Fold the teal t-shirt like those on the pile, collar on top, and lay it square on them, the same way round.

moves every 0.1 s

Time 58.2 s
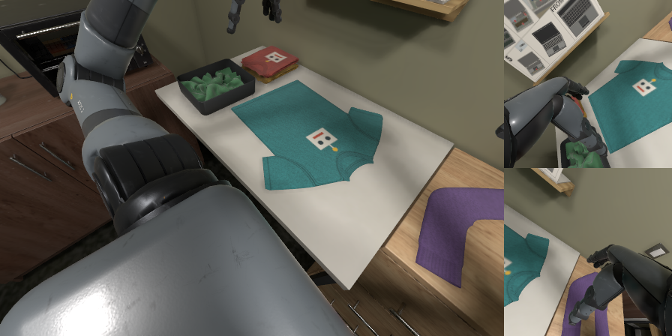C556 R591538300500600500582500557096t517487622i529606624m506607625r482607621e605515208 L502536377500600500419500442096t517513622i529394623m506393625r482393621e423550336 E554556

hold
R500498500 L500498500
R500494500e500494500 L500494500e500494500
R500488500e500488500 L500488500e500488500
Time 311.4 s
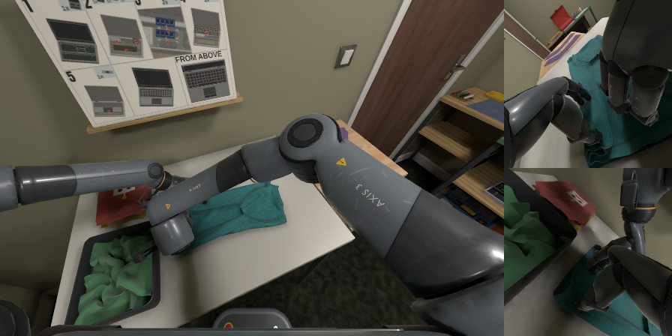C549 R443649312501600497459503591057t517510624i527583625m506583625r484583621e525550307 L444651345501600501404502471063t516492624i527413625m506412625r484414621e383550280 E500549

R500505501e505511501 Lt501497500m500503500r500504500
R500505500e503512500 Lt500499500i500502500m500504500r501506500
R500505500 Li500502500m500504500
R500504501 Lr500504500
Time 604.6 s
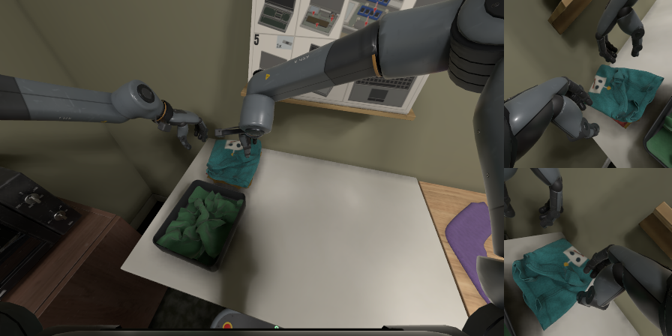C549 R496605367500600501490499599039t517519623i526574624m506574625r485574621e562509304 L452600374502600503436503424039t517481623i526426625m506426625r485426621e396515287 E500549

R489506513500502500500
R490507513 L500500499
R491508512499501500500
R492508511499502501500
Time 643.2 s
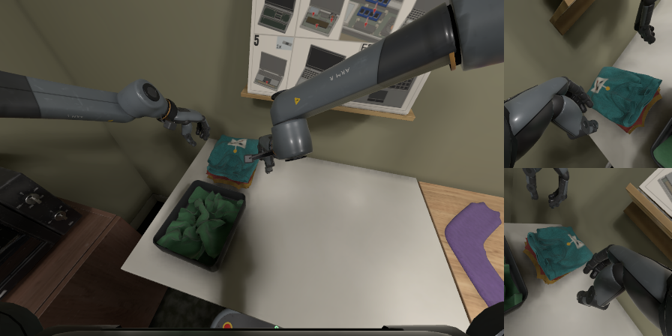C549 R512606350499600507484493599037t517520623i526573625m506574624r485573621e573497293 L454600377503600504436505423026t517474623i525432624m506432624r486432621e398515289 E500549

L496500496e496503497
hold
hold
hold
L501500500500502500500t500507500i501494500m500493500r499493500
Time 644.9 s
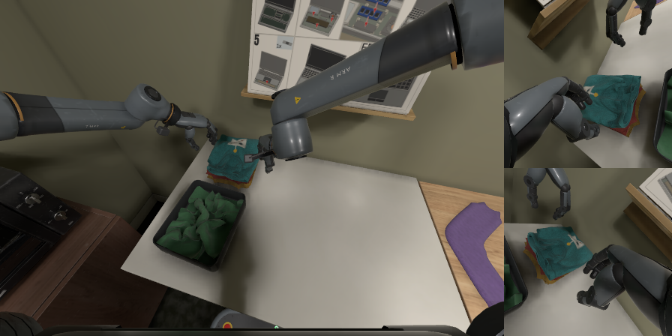C549 R512605350499600507484493599037t517520623i526573625m506574624r485573621e573497293 L459606377508600504415509448042t517482623i526424624m506424624r485424621e396528293 E500549

L504510501501509498500
L503509501501509498500
L502509500501508498500
L502509501501508499500
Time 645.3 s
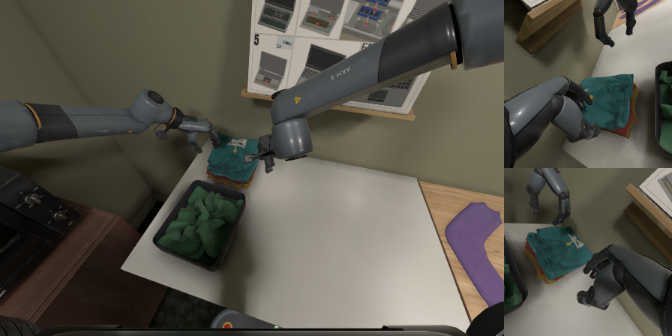C549 R512605350499600507484493599037t517520623i526573625m506574624r485573621e573497293 L460610378511599505409512459042t517482623i526424624m506424624r485424621e397534295 E500549

L502510501501508499500
L502510500500507499500
L501509500500505499500
L501508500500505499500
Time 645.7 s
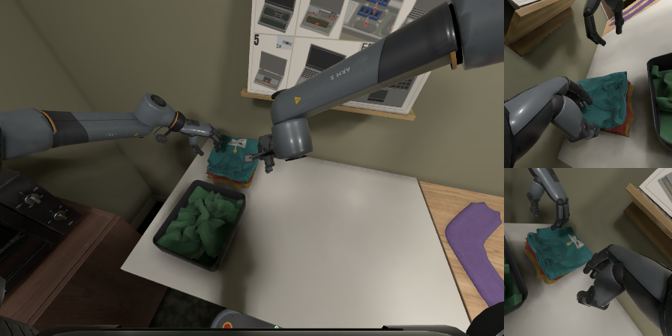C549 R512605350499600507484493599037t517520623i526573625m506574624r485573621e573497293 L461614378512599504406513468042t517482623i526424624m506424624r485424621e399539297 E500549

L501507500500504499500
hold
hold
L500500500
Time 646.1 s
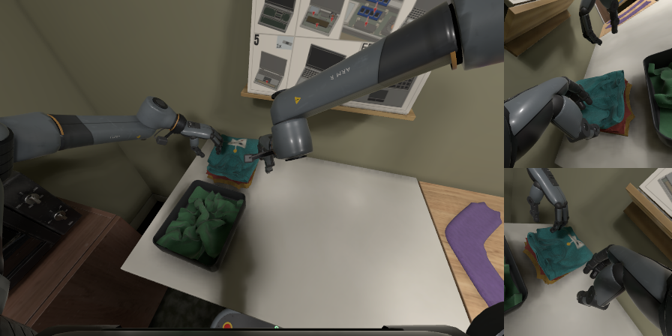C549 R512605350499600507484493599037t517520623i526573625m506574624r485573621e573497293 L461616378513599503405514473042t517482623i526424624m506424624r485424621e400541298 E500549

L500500500
hold
L500502501
L500504501
L501506500
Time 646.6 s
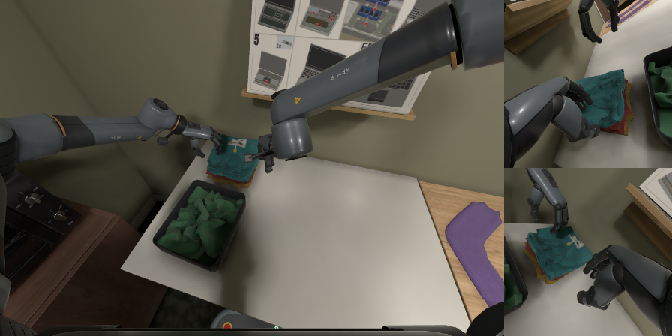C549 R512605350499600507484493599037t517520623i526573625m506574624r485573621e573497293 L461617378513599503405514473042t517482623i526424624m506424624r485424621e400541298 E500549

L501507500
L501508501
L501509501
L501508501
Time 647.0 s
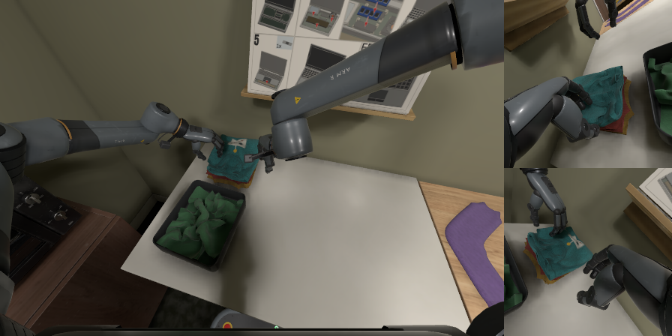C549 R512605350499600507484493599037t517520623i526573625m506574624r485573621e573497293 L462621378513599503405514473042t517482623i526424624m506424624r485424621e401544299 E500549

L500507501
L500506500
L500505500
L501503500
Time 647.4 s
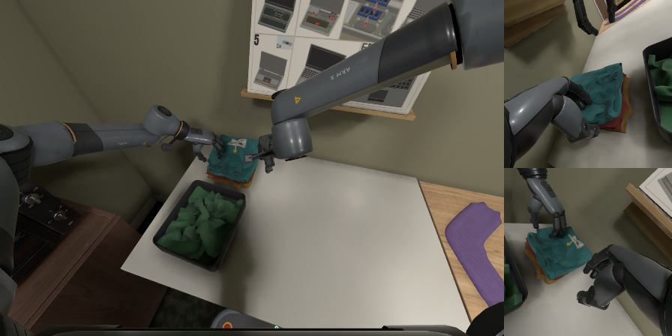C549 R512605350499600507484493599037t517520623i526573625m506574624r485573621e573497293 L462624379513599503405514473042t517482623i526424624m506424624r485424621e401545300 E500549

hold
L500500500
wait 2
Lt500495500i500504500m500504500r500504500
Lm500505500
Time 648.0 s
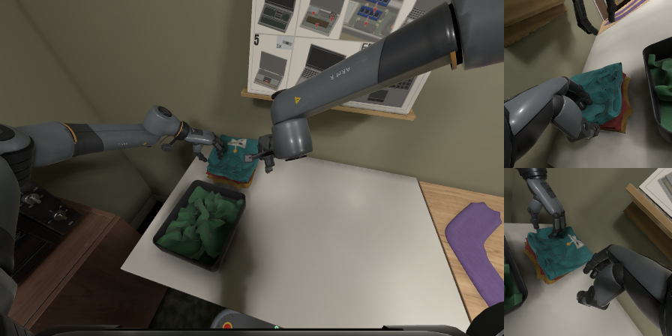C549 R512605350499600507484493599037t517520623i526573625m506574624r485573621e573497293 L462624379513599503405514473038t517480623i526426624m506426624r485426621e401546300 E500549

Lt500495500i500504500m500505500r500504500
Lt500497500i500504500m500505500r500504500
Lt500497500i500504500m500505500r500504500
Li500504500m500505500r500504500
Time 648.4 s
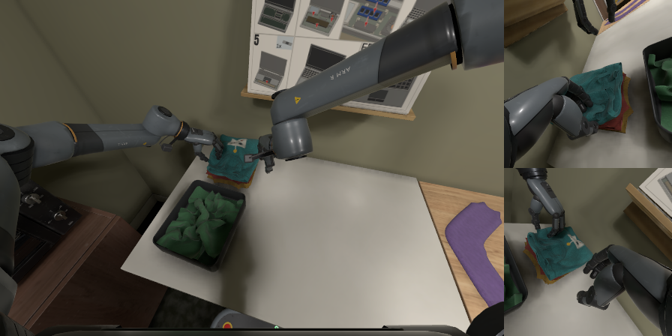C549 R512605350499600507484493599037t517520623i526573625m506574624r485573621e573497293 L462624379513599503405514473028t517476623i526431624m506432624r485431621e401546300 E500549

Lt500497500i500504500m500505500r500504500
Lt500497500i500504500m500505500r500504500
Lt500497500i500504500m500505500r500504500
Lt500497500i500504500m500505500r500504500
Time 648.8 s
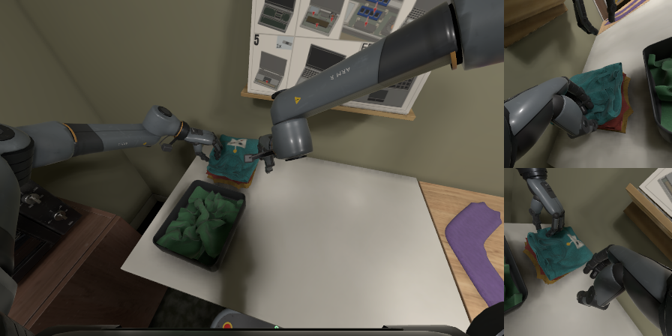C549 R512605350499600507484493599037t517520623i526573625m506574624r485573621e573497293 L462624379513599503405514473019t517473623i525436624m506438625r486435621e401546300 E500549

Lt500497500i500504500m500505500r500504500
Lt500496500i500504500m500505500r500504500
Lt500496500i500504500m500505500r500504500
Lt500496500i500504500m500505500r500504500
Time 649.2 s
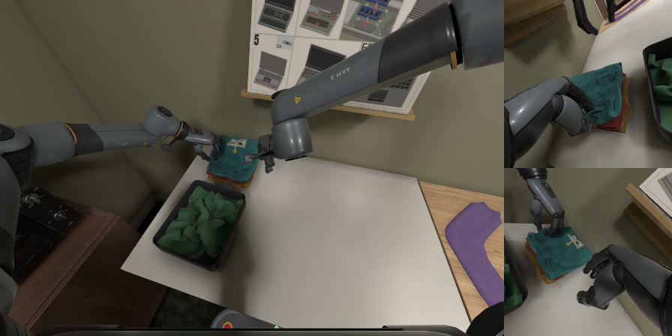C549 R512605350499600507484493599037t517520623i526573625m506574624r485573621e573497293 L462624379513599503405514473011t517469623i525440624m506444625r486440621e401546300 E500549

Lt500496500i500504500m500506500r500504500
Lt500496500i500505500m500506499r500504500
Lt499496500i500505500m500506499r500504500
Lt499495500i500505500r500504500
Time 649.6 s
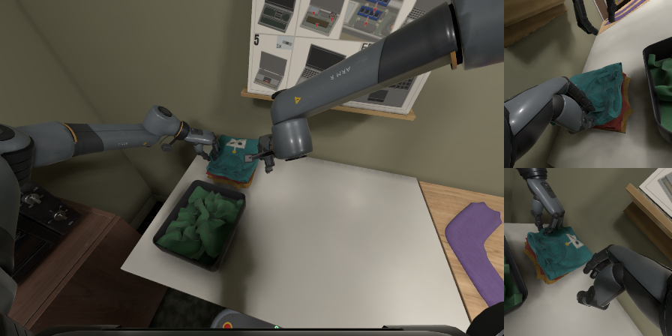C549 R512605350499600507484493599037t517520623i526573625m506574624r485573621e573497293 L462624379513599503405514473002t517466624i524445625m506450625r487445621e401546300 E500549

Lt500494500i499506500r500504500
Lt500493499i499506499r500505500
Lt500492498m500504498r501506500
Lt502478492i499513495m500509496
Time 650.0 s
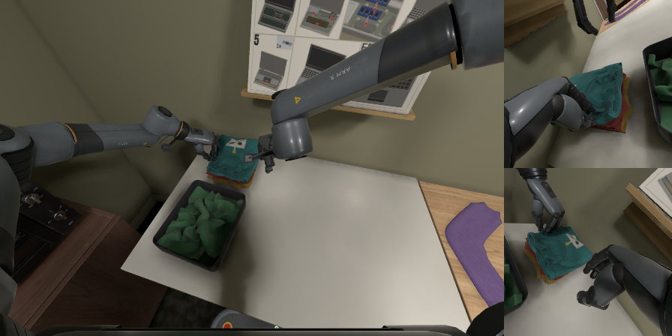C549 R512605350499600507484493599037t517520623i526573625m506574624r485573621e573497293 L462624379513599503405514473000t517465625i524447626m506449626r487451621e401546300 E500549

Lt504466484i498520491m500512494
Lt505461480i498523489m500514493
hold
hold
Lt505461480m500514492
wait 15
L500498500
L500496500
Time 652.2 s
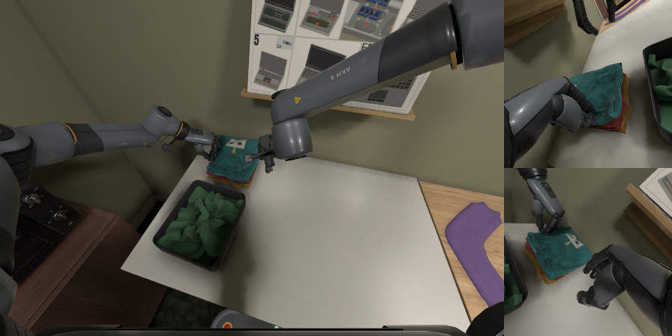C549 R512605350499600507484493599037t517520623i526573625m506574624r485573621e573497293 L462624379513599503405514473000t517464624i524448625m506450626r487453621e401546300 E500549

L500494499
L500494499
L500494499
L499494498
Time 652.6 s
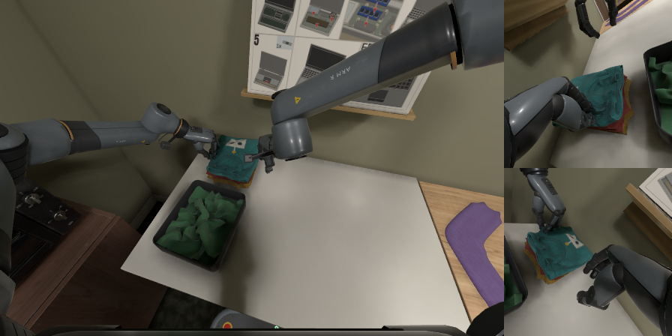C549 R512605350499600507484493599037t517520623i526573625m506574624r485573621e573497293 L462621379513599503405514473000t517464624i524448625m506450626r487453621e401544299 E500549

L499494498
L499494498
L499495497
L499496496
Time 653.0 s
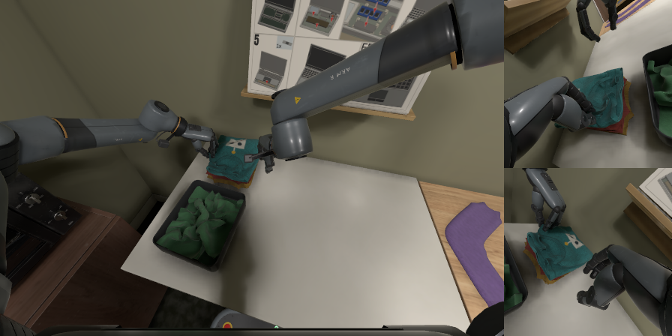C549 R512605350499600507484493599037t517520623i526573625m506574624r485573621e573497293 L461619378513599503405514473000t517464624i524448625m506450626r487453621e400542298 E500549

L498497495
L498497494
L499498494
L499499496
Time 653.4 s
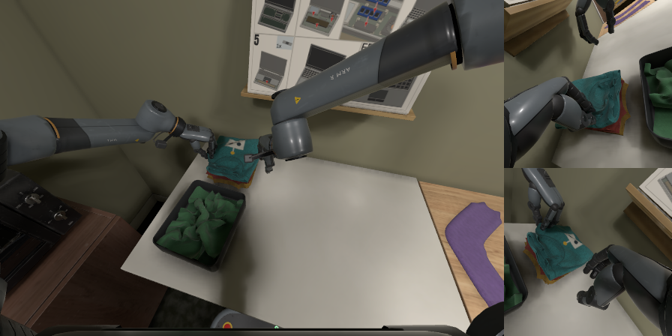C549 R512605350499600507484493599037t517520623i526573625m506574624r485573621e573497293 L461618375513599504405514472000t517464624i524448625m506450626r487453621e398541297 E500549

hold
L500500499
hold
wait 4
L500500499
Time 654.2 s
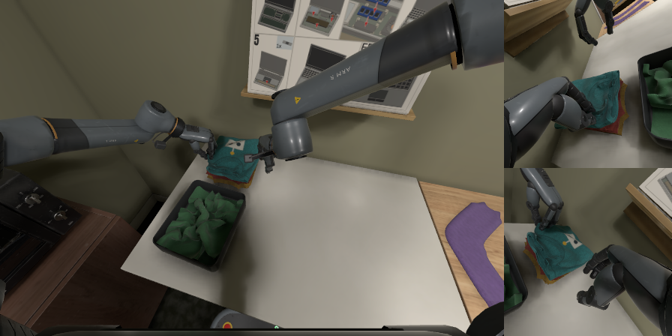C549 R512605350499600507484493599037t517520623i526573625m506574624r485573621e573497293 L460618375513599503405514473000t517464624i524448625m506450626r487453621e397541296 E500549

L499500497
L499500495
L499500495
L499500495
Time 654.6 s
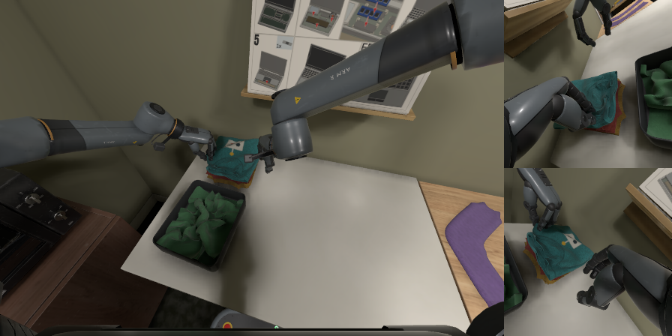C549 R512605350499600507484493599037t517520623i526573625m506574624r485573621e573497293 L460618373513599504405514473000t517464624i524448625m506450626r487453621e396540295 E500549

L499501495
L500501495
L500501496
L499502497
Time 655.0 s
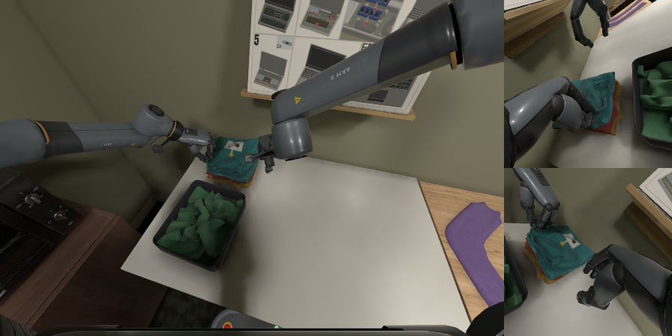C549 R512605350499600507484493599037t517520623i526573625m506574624r485573621e573497293 L460618371513599503405514473000t517464624i524448625m506450626r487453621e395540294 E500549

L499503498
L499504498
L499504499
L500504499
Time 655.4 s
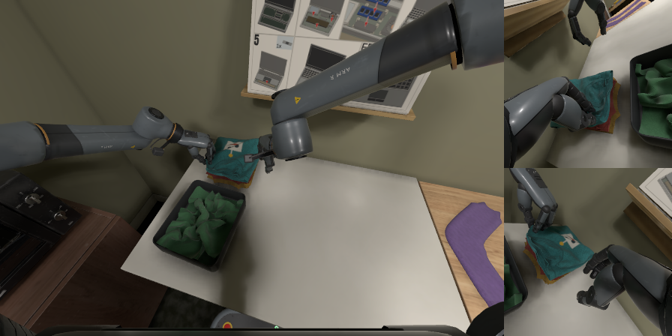C549 R512605350499600507484493599037t517520623i526573625m506574624r485573621e573497293 L459620371513599503405514473000t517464624i524448625m506450626r487453621e395541294 E500549

L500504499
L500504499
L500503499
L500502500
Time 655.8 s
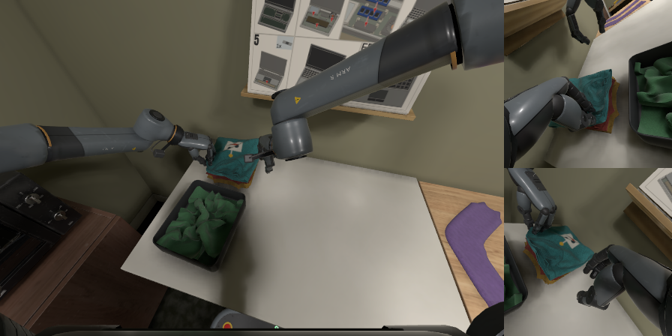C549 R512605350499600507484493599037t517520623i526573625m506574624r485573621e573497293 L459622370513599503405514473000t517464624i524448625m506450626r487453621e395542294 E500549

hold
hold
hold
R498500502
R495501503500499500500
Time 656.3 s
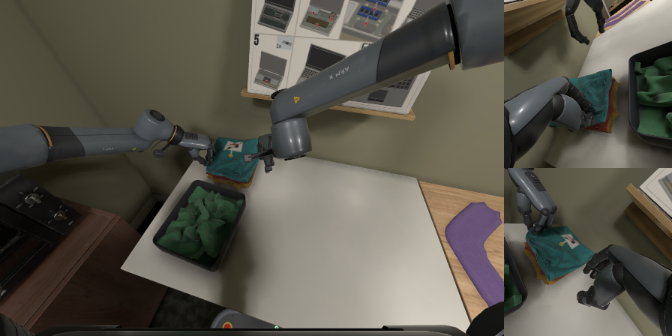C549 R511605350499600507484493598037t517520623i526573625m506574624r485573621e572497293 L459622371513599503405514473000t517464624i524448625m506450626r487453621e395542294 E500549

R493502504500497500500
R492502506500497500500
R492502507500497500500
R491503506500497501500
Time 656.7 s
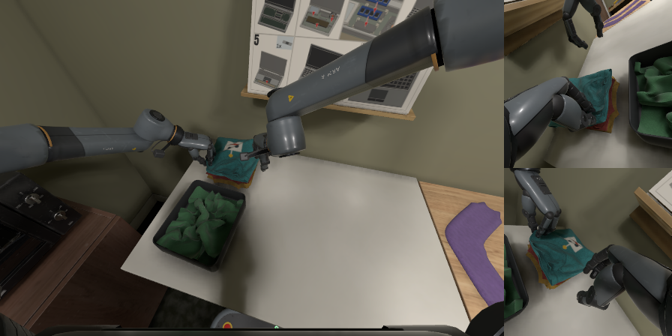C549 R508606353499600507480493598037t517520623i526573625m506574624r485573621e570498295 L459622371513599503405514473000t517464624i524448625m506450626r487453621e395542294 E500549

R491503507500497501500
R491504507500496500500
R490505507501496500500e490504506
R490506507501496500500
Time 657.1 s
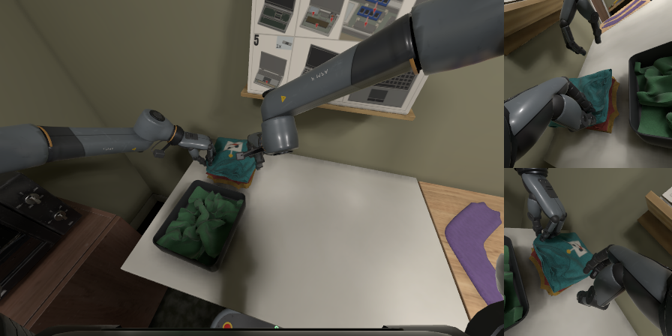C549 R503609356498600507474493596037t517520623i526573625m506574624r485573621e567500298 L459622370513599503405514473000t517464624i524448625m506450626r487453621e395542294 E500549

R490507507500496500500
R491507507500496500500
R492507507500496500500
R492508506500496500500
